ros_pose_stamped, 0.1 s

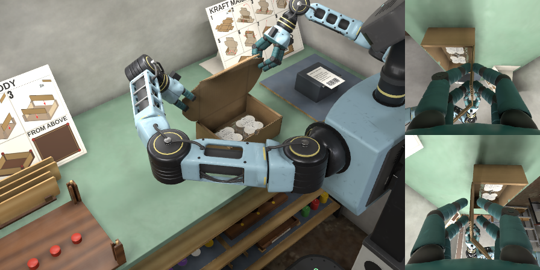R 561 -132 986, 4 64 -76, -100 -2 -6, 14, tips 19 -15 131, 19 15 131, -19 15 131, -19 -15 131. L 553 178 987, 0 -64 -77, 100 1 -1, 0, tips 19 5 130, 19 -7 131, -19 -7 131, -19 6 130. Base. Camera -277 773 1808, 57 -45 -69, -62 -79 0
right_pose: {position: {x: 0.5606, y: -0.1321, z: 0.9863}, orientation: {x: -0.678, y: 0.650, z: 0.223, w: 0.260}}
right_gripper: {position: 0.0144}
right_thumb: {thumb_x: 0.0187, thumb_y: -0.0154, thumb_z: 0.1307}
right_index: {index_x: 0.0186, index_y: 0.0152, index_z: 0.1309}
right_middle: {middle_x: -0.0186, middle_y: 0.0152, middle_z: 0.1309}
right_ring: {ring_x: -0.0186, ring_y: -0.0154, ring_z: 0.1311}
left_pose: {position: {x: 0.5527, y: 0.1781, z: 0.9872}, orientation: {x: 0.658, y: 0.671, z: -0.244, w: 0.238}}
left_gripper: {position: 0.0000}
left_thumb: {thumb_x: 0.0187, thumb_y: 0.0054, thumb_z: 0.1301}
left_index: {index_x: 0.0186, index_y: -0.0073, index_z: 0.1306}
left_middle: {middle_x: -0.0186, middle_y: -0.0065, middle_z: 0.1306}
left_ring: {ring_x: -0.0186, ring_y: 0.0062, ring_z: 0.1301}
base: {forward: 0.0000, left: 0.0000, turn_left: 0.000}

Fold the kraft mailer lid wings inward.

right_pose: {position: {x: 0.5605, y: -0.1324, z: 0.9862}, orientation: {x: -0.678, y: 0.649, z: 0.224, w: 0.261}}
right_gripper: {position: 0.0066}
right_thumb: {thumb_x: 0.0187, thumb_y: -0.0115, thumb_z: 0.1308}
right_index: {index_x: 0.0186, index_y: 0.0103, index_z: 0.1309}
right_middle: {middle_x: -0.0186, middle_y: 0.0103, middle_z: 0.1309}
right_ring: {ring_x: -0.0186, ring_y: -0.0105, ring_z: 0.1311}
left_pose: {position: {x: 0.5529, y: 0.1781, z: 0.9874}, orientation: {x: 0.658, y: 0.671, z: -0.244, w: 0.238}}
left_thumb: {thumb_x: 0.0187, thumb_y: -0.0136, thumb_z: 0.1197}
left_index: {index_x: 0.0186, index_y: 0.0217, index_z: 0.1107}
left_middle: {middle_x: -0.0186, middle_y: 0.0243, middle_z: 0.1087}
left_ring: {ring_x: -0.0186, ring_y: -0.0190, ring_z: 0.1141}
base: {forward: 0.0000, left: 0.0001, turn_left: 0.000}
